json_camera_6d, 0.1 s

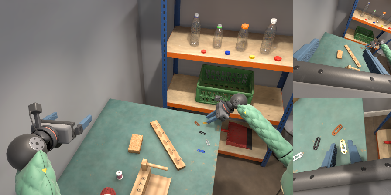R 365 128 1457, -63 51 58, 14 -66 73, 28. L -239 64 785, 22 -32 92, 98 5 -21, 110. Camera 1120, -6 -74 -66
{"right": {"position": [0.365, 0.128, 1.457], "rotation": [-0.762, -0.548, -0.346, 0.143, -0.663, 0.735], "gripper": 0.028}, "left": {"position": [-0.239, 0.064, 0.785], "rotation": [-0.021, -0.945, -0.327, 0.975, 0.053, -0.215], "gripper": 0.110}}

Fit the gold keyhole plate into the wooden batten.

{"right": {"position": [0.367, 0.132, 1.461], "rotation": [-0.764, -0.543, -0.348, 0.137, -0.664, 0.735], "gripper": 0.028}, "left": {"position": [-0.239, 0.064, 0.785], "rotation": [-0.019, -0.945, -0.328, 0.975, 0.054, -0.213], "gripper": 0.110}}
